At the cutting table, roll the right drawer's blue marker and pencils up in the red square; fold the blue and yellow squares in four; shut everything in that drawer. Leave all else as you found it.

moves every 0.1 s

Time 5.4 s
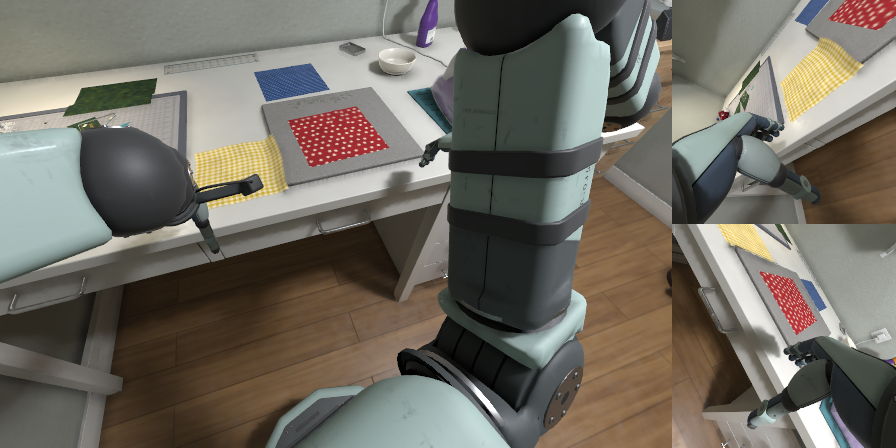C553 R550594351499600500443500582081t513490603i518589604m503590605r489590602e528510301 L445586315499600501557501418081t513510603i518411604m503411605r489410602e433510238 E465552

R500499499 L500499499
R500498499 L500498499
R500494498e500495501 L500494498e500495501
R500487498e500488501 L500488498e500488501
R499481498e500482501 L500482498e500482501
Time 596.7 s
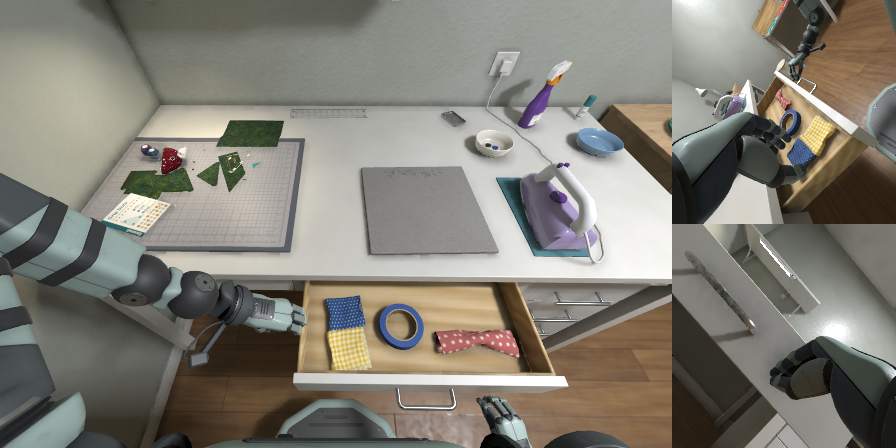C552 R579682265488565575489424564000t512535603i518542605m503541605r490542602e597611190 L472640292508599509400508501033t512483604i517437605m503438605r489437602e412533288 E500552

R500499504
R500499505
R500499507
R500499508
R500500509
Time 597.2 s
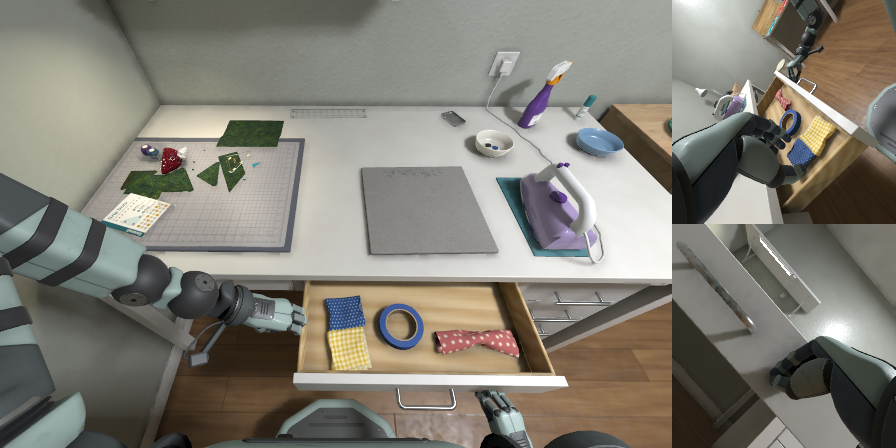C552 R579682268487565575489424564000t512535604i518542605m503539604r490541602e598611192 L472640292508599509400508501033t512483604i517437605m503438605r489437602e412533288 E500552

R500500511
R500500515
R500501519t500504499
R500501521
R500501522
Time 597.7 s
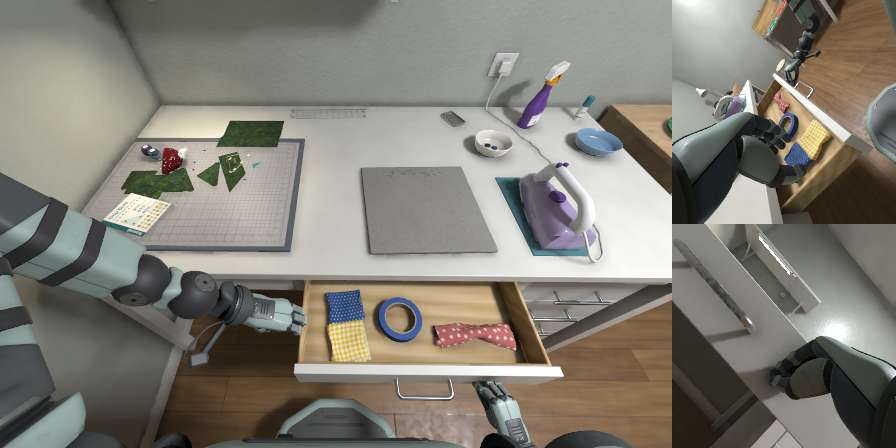C552 R579682273488564576489423563000t513534604i518542605m504537603r490539601e599612195 L472640293508599509400508501033t512483604i517437605m503438605r489437602e412533289 E500552

R500501522
R500501522
R500501523
R500501524
R500501525
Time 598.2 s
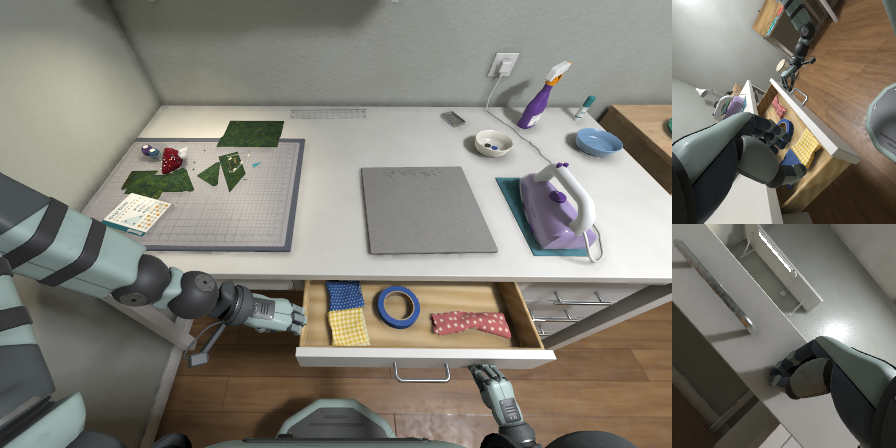C552 R579682283488564576489423563000t513534604i518542605m504537603r490539601e601615199 L472640293508599509400508501033t512483604i517437605m503438605r489437602e412533289 E500552

R500501525
R500501525
R500501525
R499501525
R499501525m499504502
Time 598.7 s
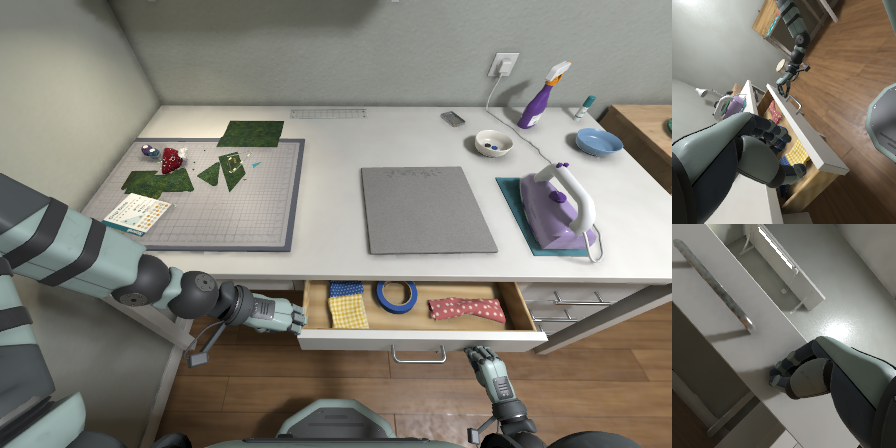C552 R579682293488564576489423563000t513534604i518542605m504537603r490539601e602617204 L472640293508599509400508501033t512483604i517437605m503438605r489437602e412533289 E500552

R499501525
R500501526
R500501526
R500501525
R500501524
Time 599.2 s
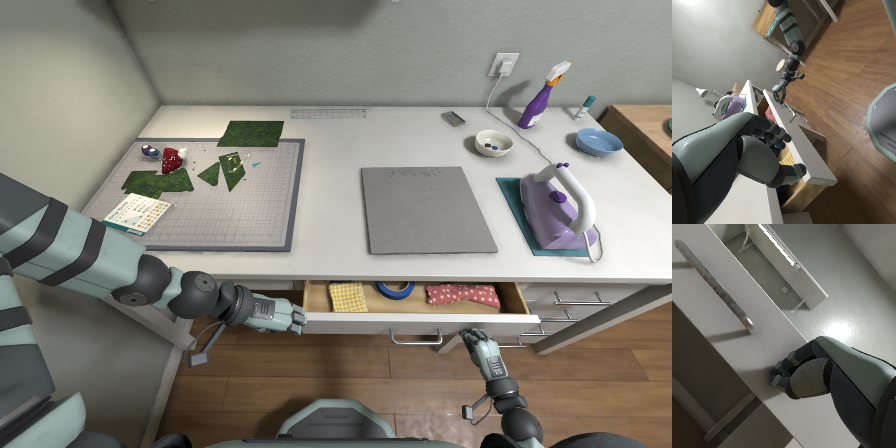C552 R579682302488564576489423563000t513534604i518542605m503537603r490539601e602620209 L472640293508599509400508501033t512483604i517437605m503438605r489437602e412533288 E500552

R500501524
R500501524
R500501524
R500501523t501504499
R500501522
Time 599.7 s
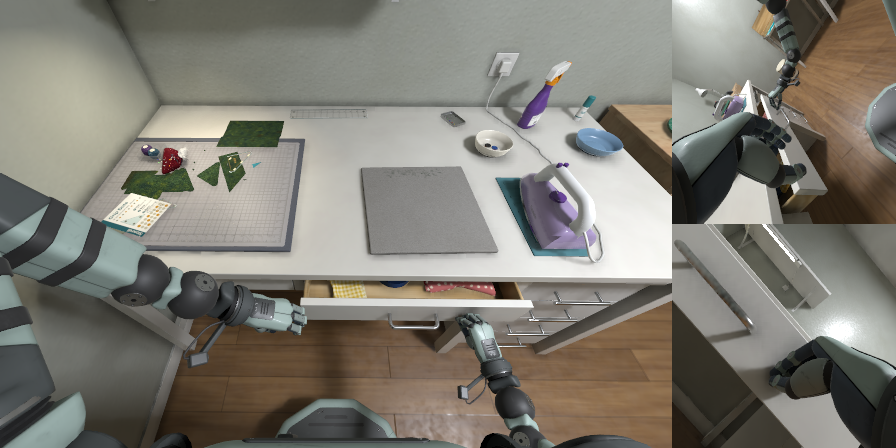C552 R579682312488564576489423563000t513534604i518542605m503537603r490539601e602623214 L472640293508599509400508501033t512483604i517437605m503438605r489437602e412533288 E500552

R500501521
R500501521
R499501520
R499501519
R499501517
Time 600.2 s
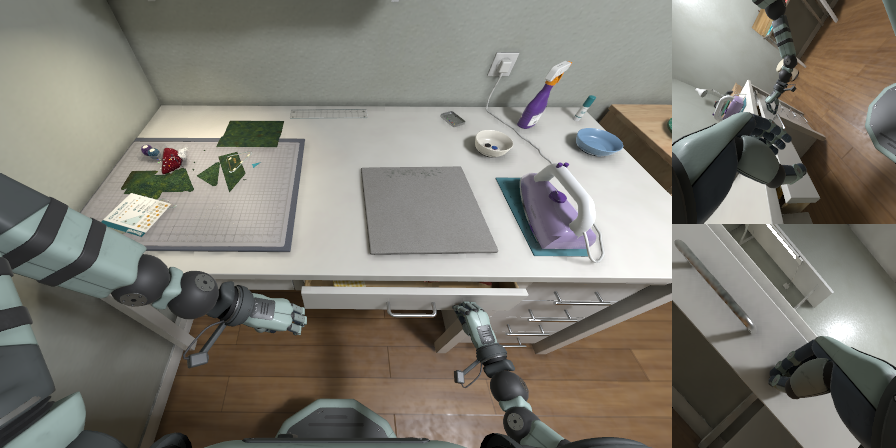C552 R579682319488564576489423563000t513534604i518542605m503537603r490539601e601625219 L472640293508599509400508501033t512483604i517437605m503438605r489437602e412533288 E500552

R499501516m500504502
R499501515
R499501514
R499501513
R499501512
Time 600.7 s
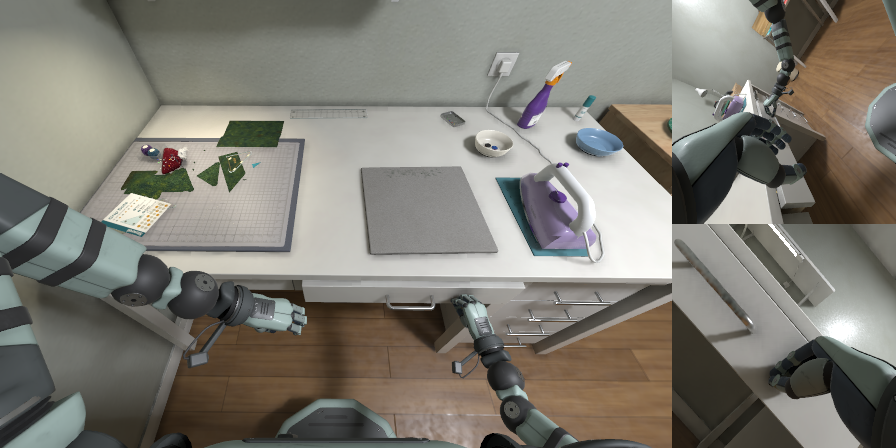C552 R579682324488564576489423563000t513534604i518542605m504537603r490539601e600627222 L472640293508599509400508501033t512483604i517437605m503438605r489437602e412533288 E500552

R499501511
R499501510
hold
R499501507
Re497503501
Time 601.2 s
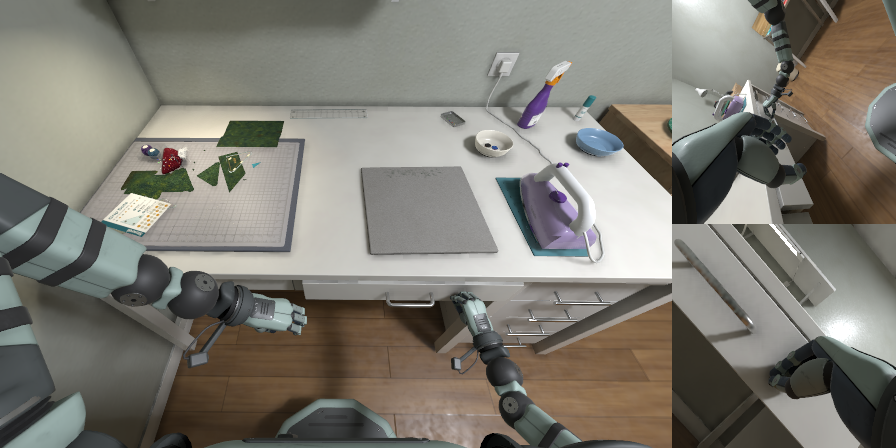C552 R579682326488564576489423563000t513534604i518542605m504537603r490539601e600627223 L472640293508599509400508501033t512483604i517437605m503438605r489437602e412533288 E500552

hold
hold
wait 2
R499501506
R499501507
R499501508t500503499
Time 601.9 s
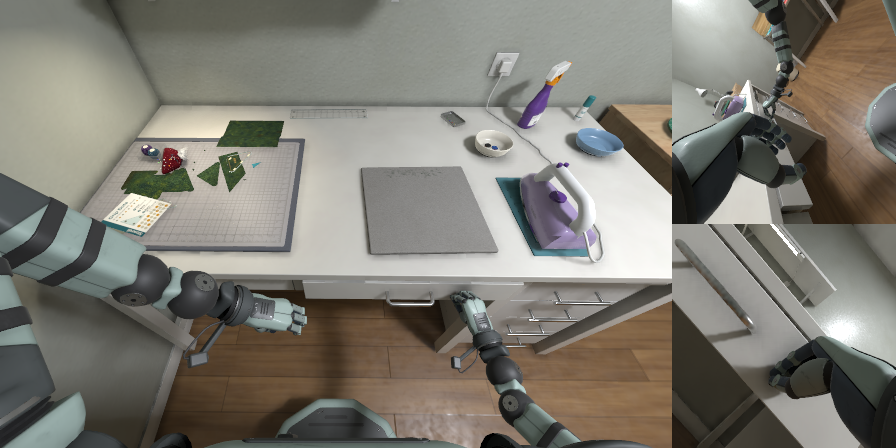C552 R579682326488564576489423563000t513534604i518542605m504537603r490539601e599628223 L472640293508599509400508501033t512483604i517437605m503438605r489437602e412533288 E500552

R499501509
R499501509
R499501508
R499501508
R499501508
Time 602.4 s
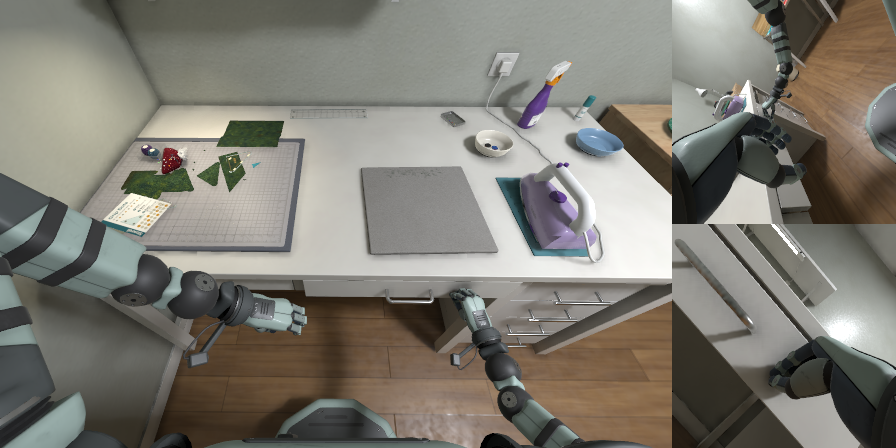C552 R580682328488564576489423563000t513534604i518542605m504537603r490539601e599628224 L472640293508599509400508501033t512483604i517437605m503438605r489437602e412533288 E500552

R499501508
R499501508
R498501508
R498501508
R499501508
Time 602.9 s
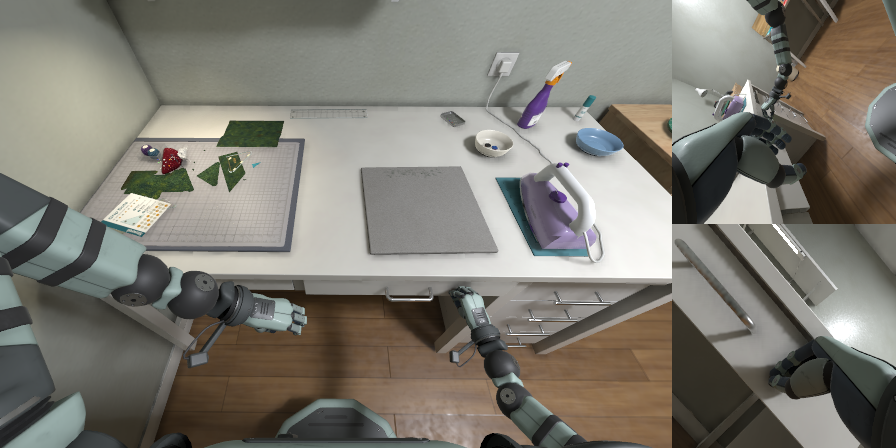C552 R579682329488564576489423563000t513534604i518542605m504537603r490539601e599629225 L472640293508599509400508501033t512483604i517437605m503438605r489437602e412533288 E500552

R499501508
R499501508
R499501508
R498501509
R498501509
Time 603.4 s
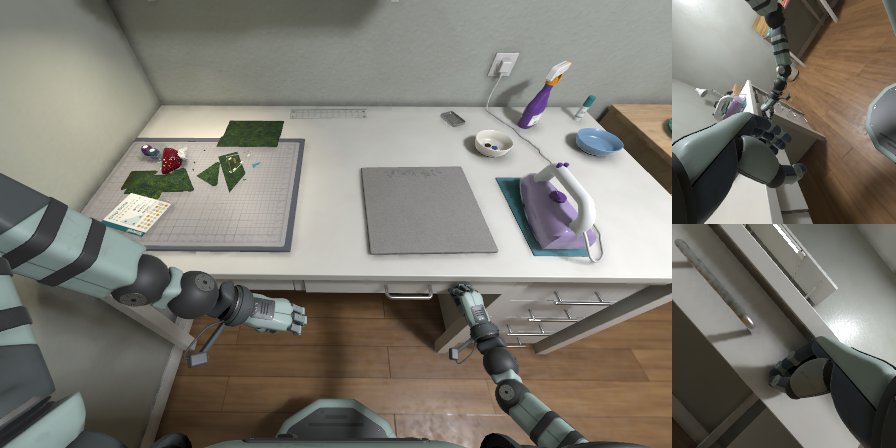C552 R579682331488564576489423563000t513534604i518542605m504537603r490539601e598629226 L472640293508599509400508501033t512483604i517437605m503438605r489437602e412533288 E500552

R498501508
R498501507
R498501508
R498501508
R498501508
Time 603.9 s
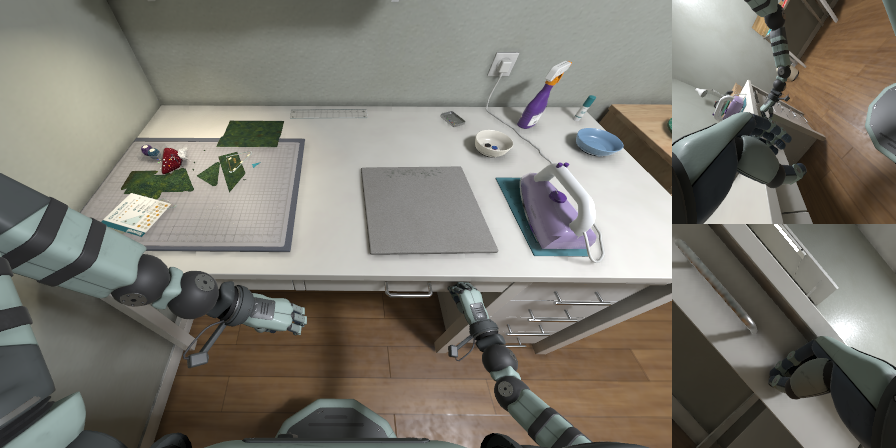C552 R579682333488564576489423563000t513534604i518542605m504537603r490539601e598629227 L472640293508599509400508501033t512483604i517437605m503438605r489437602e412533288 E500552

R498501508
R498501509
R499501510t500504498
R499501510
R499502511r499505502
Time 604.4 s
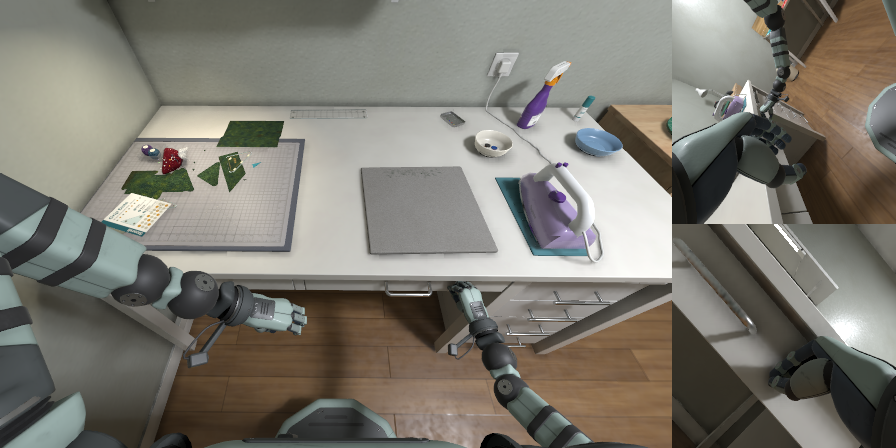C552 R580682334488564576489423563000t513533604i518540605m504535602r490537600e598630229 L472640293508599509400508501033t512483604i517437605m503438605r489437602e412533289 E500552

R500501502500500500500
R499502501
Rt500504499i500499500
hold
R499500504
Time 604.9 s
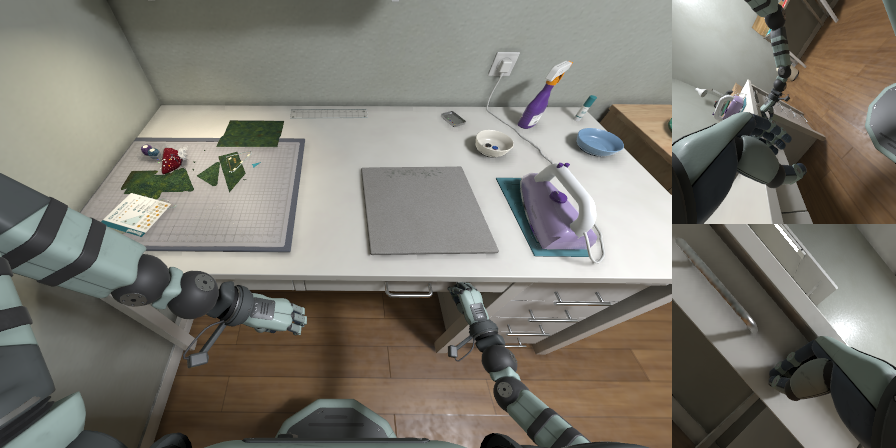C552 R580682332489564576489423563000t513533604i518541605m504537603r490539601e598630227 L472640293508599509400508501033t512483604i517437605m503438605r489437602e412533288 E500552

hold
R499500504499499501500
R499500502 Lt500503500i500497500m500497500r500497500
R499500499 Lt500501500i501500500m500499500r500499500
R499500495500499500500 Lt500504500i500497500m500497500r500497500
R499499490 Lt500501500i500499500m500499500r500499500
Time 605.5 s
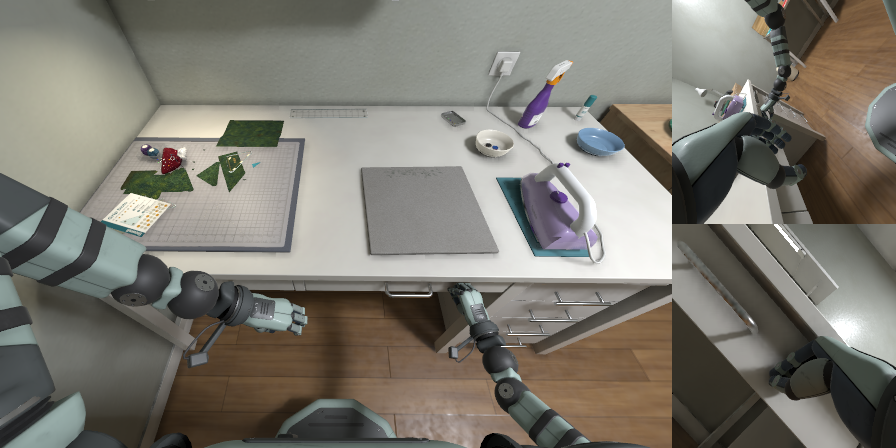C552 R579682331488564576489423563000t513534604i518542605m503539604r490541602e598629226 L472640292508599509400508501036t512485604i518436605m503436605r489436602e412533287 E500552

R500498486 Lt500504500i500496500m500496500r500496500
R501498483 Lt500501500i500498500r500497500
R501498483 Lt500504500i500497500m500497500r500497500
R501498484499500500500 Lt500501500i500499500
R501497484t500502499i500499499m500501500r500501500 Lt501504500i500497500m500498500r500497500
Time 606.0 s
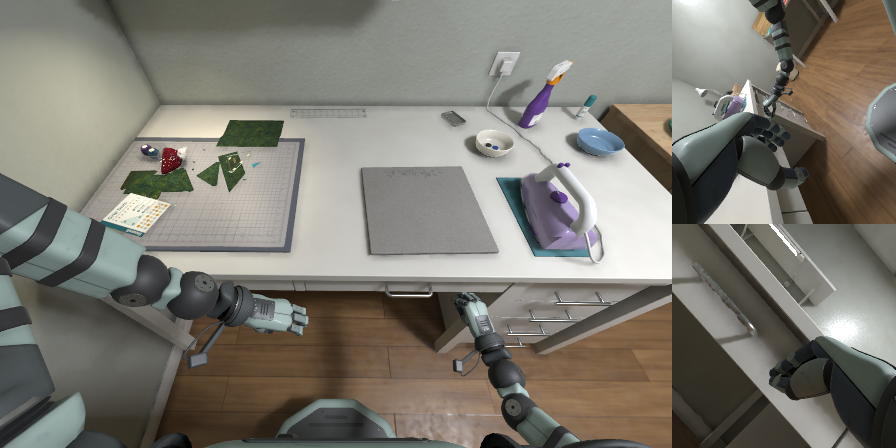C552 R580682323487565575489424564000t512534604i518542605m503540605r489542602e601626220 L472640292508599509400508501044t512489604i518432605m503432605r489432602e412533287 E500552

R502496484499499500500t500501500i500501500m500502500 Lt501502500i500499500r500498500
R502495484t500496500i500506500m500506500r500505500 Lt500503500i500497500m500497500r500497500
R501494484499500500500t500494501i500508501m500507501r500505500 Li500499500r500499500
R501493484499500500500i500505500m500506501r500506500 Lt500503500i500497500m500497500r500498500
R501493485499499500500i499504500m500505500r500505500 Li500499500m500499500r500499500
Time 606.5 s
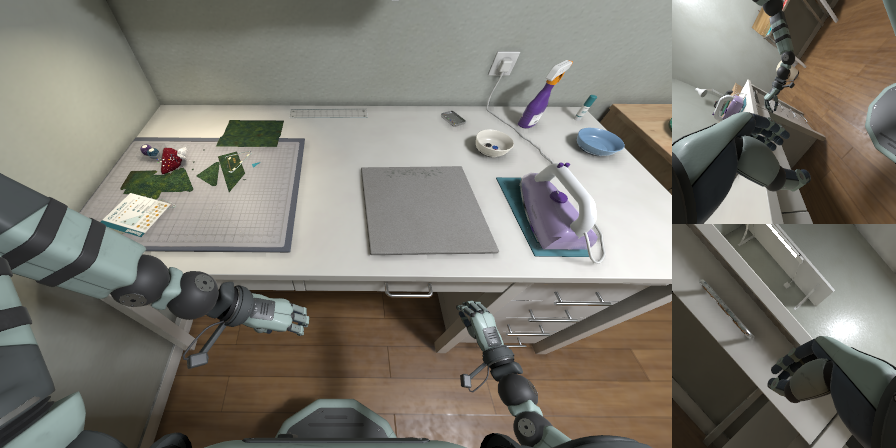C552 R581679315487566574489425565005t512530604i518548606m503547605r489547602e604621215 L472640292508599509400508501050t512492604i518430605m503429605r489429602e412533287 E500552

R501493485499499500500t500497500i499503500m500504500r500505500 Lt500503500i500497500m500498500r500497500
R502493485498500500500t500497500i499504500m500504500r500504500 Li500499500r500499500
R501493485t500497500i500503500m500503500r500503500 Lt500503500i500496500m500497500r500497500
R501493485499501500500i500503500m500503500r500502500 Li500498500m500498500r500499500
R501493485498501499500t500498500i500503500m500503500r500503500 Lt500503500i500497500m500497500r500497500
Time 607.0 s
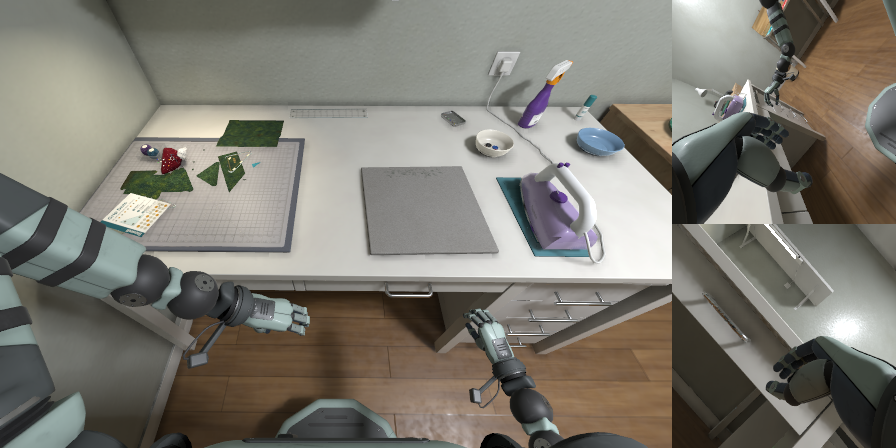C552 R581676307486568572489427567014t512526604i518553606m503552605r489553602e608614211 L472640292508599509400508501057t512496604i518426605m503426605r489426602e412533287 E500552

R501492486498501499500t500497500i500503500m500503500r500503500 Lt500505500i500495500m500495500r500494500
R501491486498501500500t500497500i500503500m500503500r500503500 Lt500508500i500491500m500492500r500491500
R501491486498501500500t500497500i500503500m500503500r500503500 Lt500510500m500490500r500491500
R501492486t500497500m500503500r500503500 Lt500511499i500491499m500489500r500492500
R501492488499501499500i500502500 Li500493499r500493500
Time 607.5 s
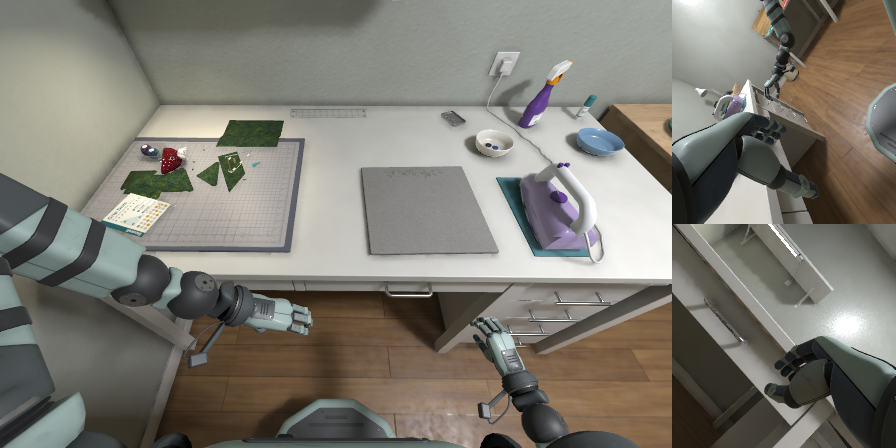C552 R582672300488571569489430570022t512522604i518557606m503557605r489557602e612607209 L472640292508599509400508501079t512507604i518416605m503414605r489415602e412533287 E500552

R500493490t501497500i500502500m500503500r500503500 Lr500495500
R500494492499501500500i500503500
R500496494t500497500i500503500m500503500r500503500
Rt500494500i500506500m500505500r500505500
Rt500491500i500508500m500508500r500508500
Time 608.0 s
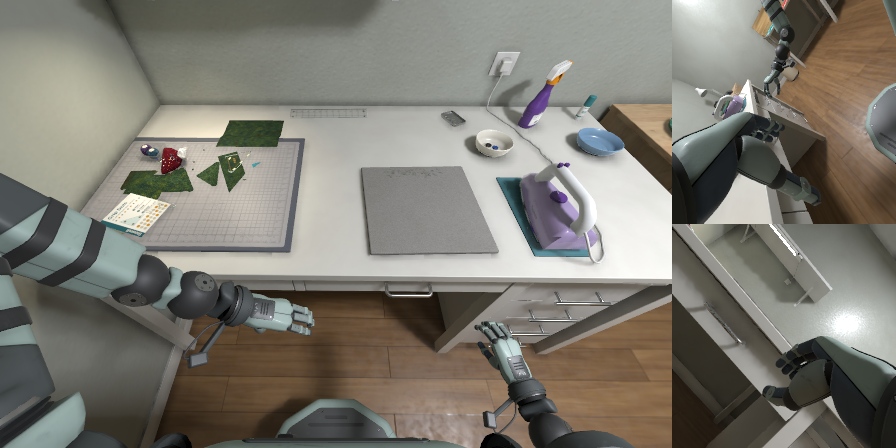C552 R583669296489572568490431572030t513518604i518561606m503561605r489562602e613603208 L472640292508599509400508501081t512511603i518412605m503410605r489410602e412533287 E500552

Rt500489500i500510500m500510500r500510500
Rt500488500i500511500m500511500r500511500
Rt500488500i500511500m500512500r500511500
Rt500488500i500511500m500512500r500512500
Rt500488500i500511500m500512500r500510500
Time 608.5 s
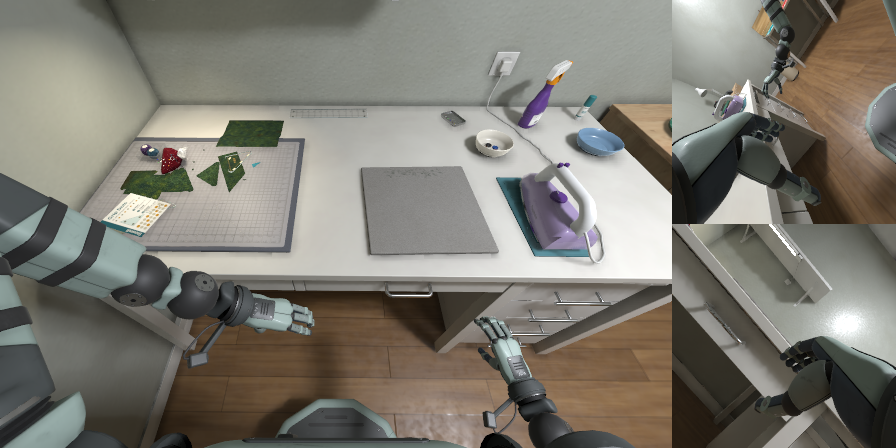C552 R583669296489572568490431572064t512501604i518577606m503578605r489578602e613603208 L472640292508599509400508501081t512511603i518412605m503410605r489410602e412533287 E500552

Rt500489499i500511499m500511500r500512500
Rt500492499i500508499m500508500
hold
hold
hold
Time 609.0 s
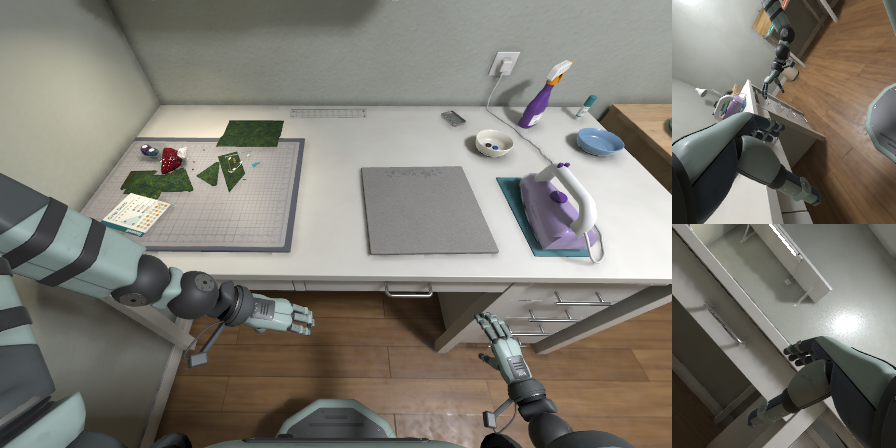C552 R583669296489572568490431572081t512490603i518589604m503589606r489590602e613603208 L472640292508599509400508501081t512511603i518412605m503410605r489410602e412533287 E500552

hold
hold
hold
hold
hold
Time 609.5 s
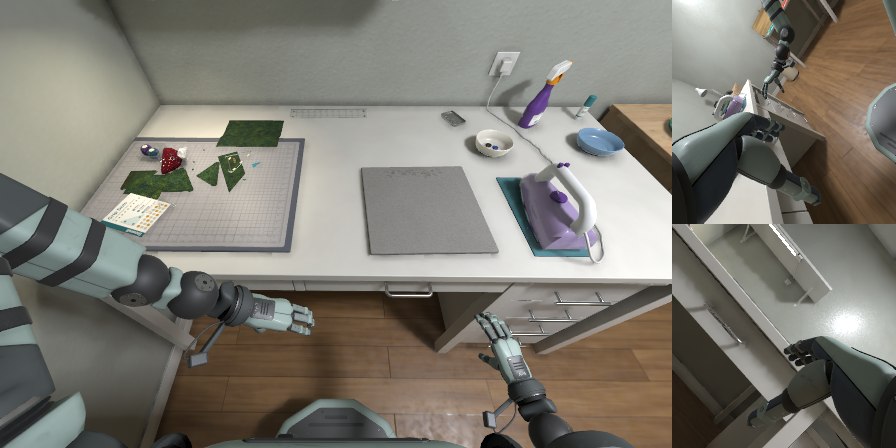C552 R583669296489572568490431572081t512490603i518589604m503589605r489590602e613603208 L472640292508599509400508501081t512511603i518412605m503410605r489410602e412533287 E500552

hold
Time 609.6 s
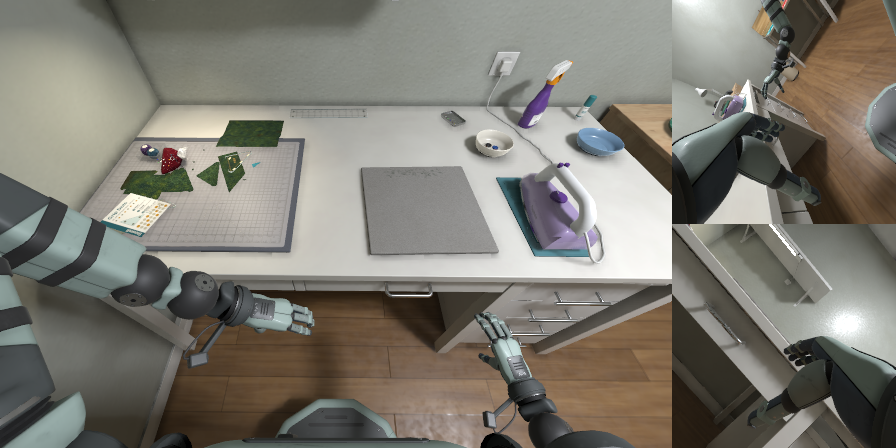C552 R583669296489572568490431572081t512490603i518589604m503589605r489590602e613603208 L472640292508599509400508501081t512511603i518412605m503410605r489410602e412533287 E500552

hold
hold
hold
hold
hold
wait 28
done
